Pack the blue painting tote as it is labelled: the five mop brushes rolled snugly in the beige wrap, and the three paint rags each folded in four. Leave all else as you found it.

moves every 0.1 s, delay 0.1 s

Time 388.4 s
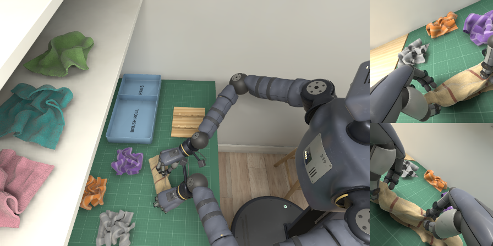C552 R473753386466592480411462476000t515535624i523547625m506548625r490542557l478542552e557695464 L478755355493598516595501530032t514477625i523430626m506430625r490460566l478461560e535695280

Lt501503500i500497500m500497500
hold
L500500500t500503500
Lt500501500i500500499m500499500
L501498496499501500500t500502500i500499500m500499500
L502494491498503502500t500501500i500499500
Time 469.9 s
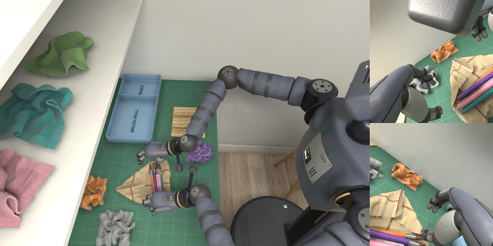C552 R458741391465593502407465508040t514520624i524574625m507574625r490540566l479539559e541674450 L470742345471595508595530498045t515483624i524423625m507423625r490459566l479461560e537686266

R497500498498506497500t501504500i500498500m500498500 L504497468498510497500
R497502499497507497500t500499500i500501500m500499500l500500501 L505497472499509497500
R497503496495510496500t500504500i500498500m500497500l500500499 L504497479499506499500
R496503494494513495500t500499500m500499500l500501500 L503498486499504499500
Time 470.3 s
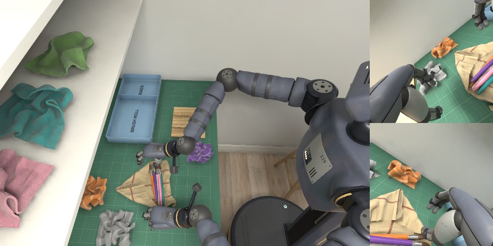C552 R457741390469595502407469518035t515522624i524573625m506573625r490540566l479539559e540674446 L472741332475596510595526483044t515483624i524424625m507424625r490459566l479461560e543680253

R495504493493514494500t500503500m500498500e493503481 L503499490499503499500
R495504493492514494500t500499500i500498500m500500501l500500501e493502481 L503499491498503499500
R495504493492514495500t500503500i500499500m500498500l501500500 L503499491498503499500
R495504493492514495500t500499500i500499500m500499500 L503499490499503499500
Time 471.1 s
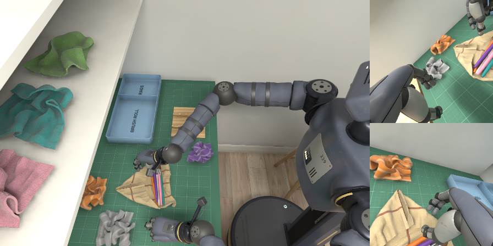C552 R453745384484598489420493560030t515525624i524571625m506569625r490540566l479539559e535679431 L475740322478597508593524473044t515483624i524424625m507424625r490459566l479461560e549675245

R495505493492515495500t500503500i500498500m500499500 L504499491499503499500
R495505493493514494500t500500501i500498500 L504499490499503499500
R496505494493514494500t500502500m500498500 L503499490499503499500
R497505494493513495500t500499500m500500501 L503499491499503499500
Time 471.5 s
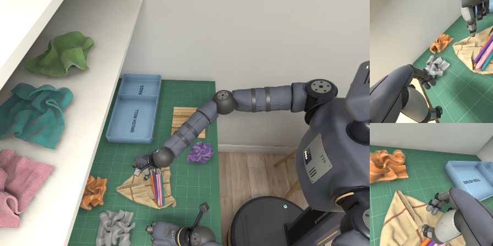C552 R451747380489598481435508576027t515526624i524569625m506568625r490540566l479539559e534681421 L476740318480598508592522468044t515483624i524424625m507424625r490459566l479461560e551673242

R498507496495509497500 L502499494
R498508497497505498500t500499500i500499500 L501499497
R499509498
R500509499i500501500m500499499
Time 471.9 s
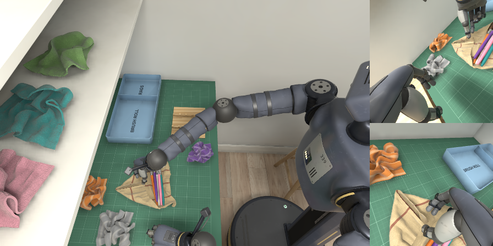C552 R450750378492596474447518583028t515525624i524568625m506568626r490540566l479539559e534683414 L477739315481598507592521466044t515483624i524424625m507424625r490459566l479461560e553672240

R500509500i500500501
R500509500i500501500
R500510500t500505499i500498499m500498499
R500509500t500501500i500499499m500500501
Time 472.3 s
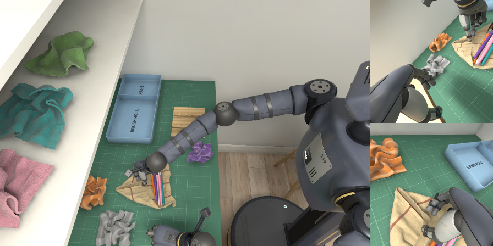C552 R450754378492596474447518583027t515526624i524568626m506567625r490540566l479539559e535686412 L477739315481598507592521466044t515483624i524424625m507424625r490459566l479461560e553672240

R500505499i500499500
Rm500501501
hold
hold
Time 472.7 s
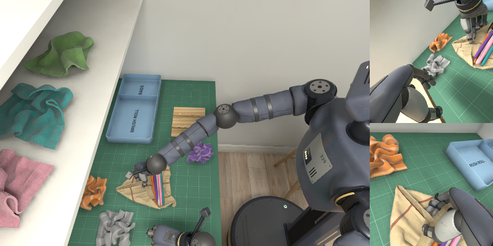C552 R450757377492596474447518583025t515527624i524567625m506567626r490540566l479539559e535687410 L477739315481598507592521466044t515483624i524424625m507424625r490459566l479461560e553672240

R500500500t500501500m500498499
Rt500506499i500498500m500496499r500501499l500500499
Rt500501500i500501500m500499500r500501500l500499500
R500500500t500505499i500498499m500498499r500501499l500500499
Rt500498500i500501500m500501500r500500501l500500501
R499501499t500503500i500498500m500498500r499500500l500501500
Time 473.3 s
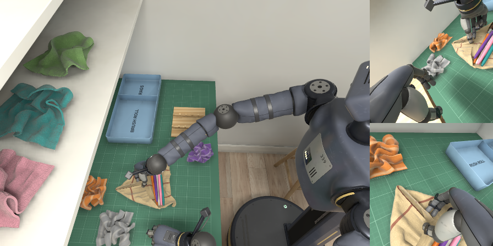C552 R450757377492596474447518583020t515531624i524566625m506564625r490541565l479539559e535687410 L477739315481598507592521466044t515483624i524424625m507424625r490459566l479461560e553672240

Rt500504499i500498500m500498500r500500497l500500498
R500500500r500500497
Rt500499501i500499501m500499501r500500501l500499501
Rt500498501i500501500m500500501l500500502
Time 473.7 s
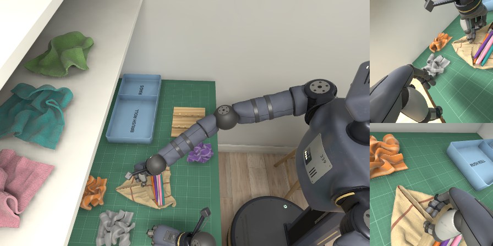C552 R450757377492596474447518583014t515534623i524564625m506563625r490540563l479539557e535687409 L477739315481598507592521466044t515483624i524424625m507424625r490459566l479461560e553672240

Rt500503500i500499500m500498500r500500501l501500500
Rt500499501i500498500m500500499r500500501l500500501
Rt500499500i500501500m500499499
R500500500t500503499i500498499m500497499r500500499l500500499
Rt500501500i500499500m500501501r500500501l501500500
R500500499t500505499i500497500m500499500r500500499l501500499
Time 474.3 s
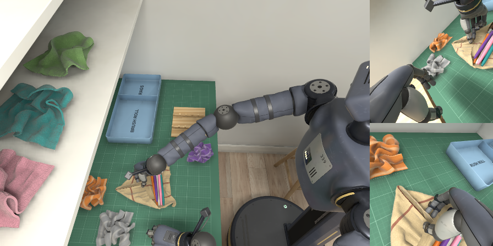C552 R450757377492596474447518583015t515533624i524564625m506561624r490540565l478539559e535687409 L477739315481598507592521466044t515483624i524424625m507424625r490459566l479461560e553672240

Rt500505499m500499500r500500497l501501498
R500500500i500497500m500498499r500500497l501500497
Rt500497501i500499500m500500501r500500502l500500501
R500500500t500499500m500499500r500500502
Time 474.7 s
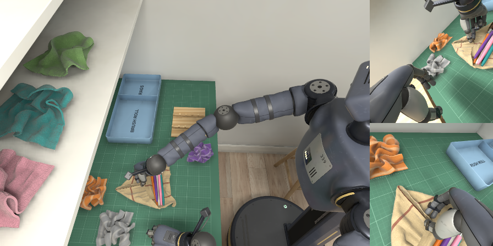C552 R450757377492596474447518583007t515538623i524561625m506560624r490540563l479540557e535687409 L477739315481598507592521466044t515483624i524424625m507424625r490459566l479461560e553672240

R499500500t500502499i500498499m500498499r500501499l500501500
Rm500497499r500500497l500500497
R500500499r500500497l501500497
Rt500495502i500503501m500502501r500500503l500499503
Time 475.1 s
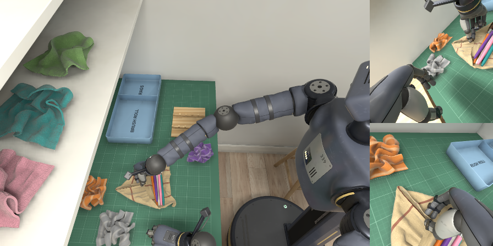C552 R449757377492596474447518583004t515539622i524559624m506558624r490541563l479540557e535687408 L477739315481598507592521466044t515483624i524424625m507424625r490459566l479461560e553672240

Rt500498501i500501501m500501500r500500503l500500502
Rt500501500i500499500m500499500r500501499l500501499
Rr500500497l501500497
Rt500504499l501500497
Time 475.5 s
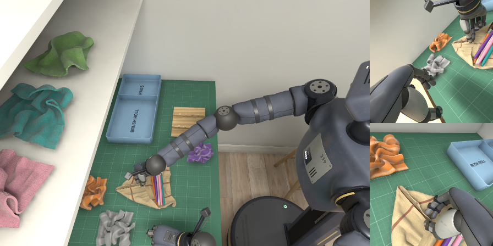C552 R449757377492596474447518583007t515537623i524560625m506559624r490540564l479539558e535687408 L477739315481598507592521466044t515483624i524424625m507424625r490459566l479461560e553672240

Rr500500497l500500498
Rm500499500l500501498
Rr500500497
Ri500499500r499501498l500501498
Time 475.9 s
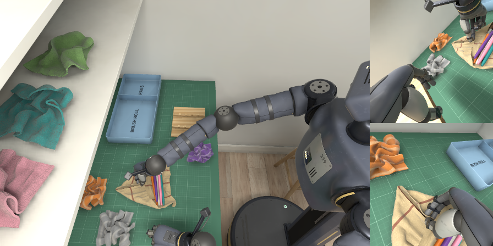C552 R449757377492596474447518583001t515541622i524558624m506557624r490541560l479540554e535687408 L477739315481598507592521466044t515483624i524424625m507424625r490459566l479461560e553672240

hold
Rl500501499
Rt500501500m500499500r500501499
hold
Ri499499500
Rt500501500
hold
Ri500499500
Rm500499500
R500499501t500501500
R500495502i500499500
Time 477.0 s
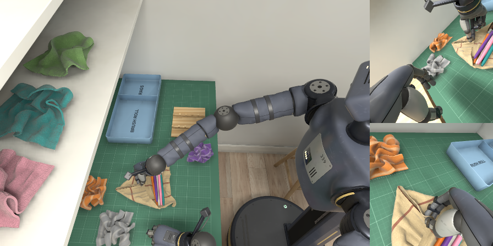C552 R449757377492596474447518583000t515542622i523556624m506555624r490542558l478541552e535687408 L477739315481598507592521466044t515483624i524424625m507424625r490459566l479461560e553672240

R499493503t500502500
R499492503m500498499
R499492503i500498499
R499492503t500502499
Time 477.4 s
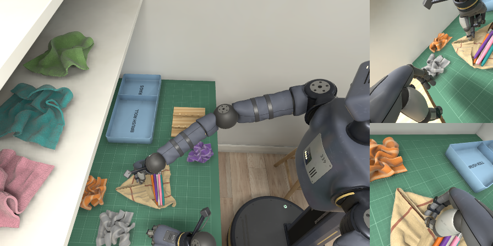C552 R449755378492596474447518583000t515542623i523556625m506555625r490542558l478541552e535686410 L477739315481598507592521466044t515483624i524424625m507424625r490459566l479461560e553672240

R499492503i500498500
R499492503
R499494502
R500497501
